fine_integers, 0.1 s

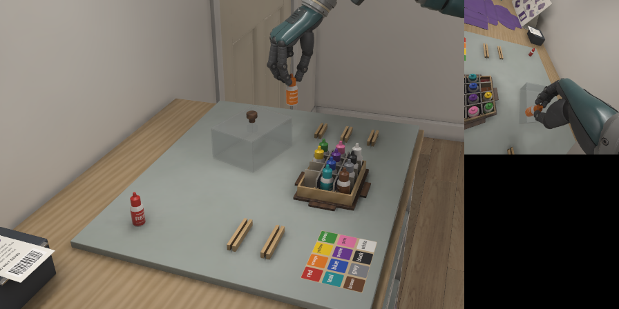R 544 -316 192, 0 1 -100, 70 71 1, 11, tips 15 34 124, 24 60 126, 6 61 125, -10 41 59, -21 40 54. Base. Camera 222 691 596, 37 -79 -48, -92 -40 -5
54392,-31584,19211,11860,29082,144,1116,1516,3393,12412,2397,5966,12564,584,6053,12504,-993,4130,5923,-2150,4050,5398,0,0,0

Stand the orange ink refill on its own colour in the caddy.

51312,-27205,19586,11865,29134,253,0,1603,3984,12240,2293,5651,12466,583,5785,12405,-1020,4254,5819,-2081,4061,5262,4,-7,0
